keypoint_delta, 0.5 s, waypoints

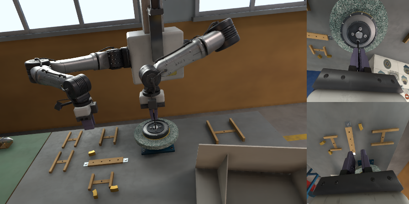R -301 447 641, 0 100 0, -14 0 99, 19. L -37 445 671, 1 100 -2, 100 -1 2, 5. Base. Camera 627, -4 49 87, 100 9 0

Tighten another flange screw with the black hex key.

R500500500 L501501500479500484512500521 B500500500
